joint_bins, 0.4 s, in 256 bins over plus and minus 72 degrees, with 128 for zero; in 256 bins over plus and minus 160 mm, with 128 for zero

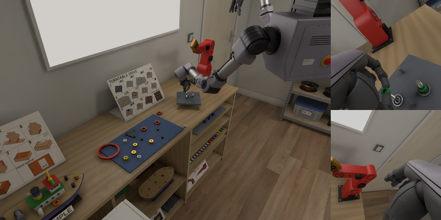R joints 78 -23 73 161 115 -172, 622 38 644, 0 0 -100, 100 0 0, 96, tips 15 -12 123, 26 105 124, 5 106 125, -16 106 122, -40 102 103. L joints 25 17 66 44 -62 -48, 595 347 99, 6 -3 -100, -83 56 -7, 3, tips 16 -33 108, 22 -57 109, 5 -45 63, -12 -43 56, -28 -40 52. Torso joints 762. Base. Camera -838 778 891, 82 -15 -54, -18 -98 0

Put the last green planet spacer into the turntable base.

128 128 128 128 128 128 255 128 128 128 128 128 128 128 128 128 128 128 128 128 128 128 129 128 126 128 128 127 0 128 128 128 128 128 128 128 128 129 128 129 129 128 128 129 128 128 128 128
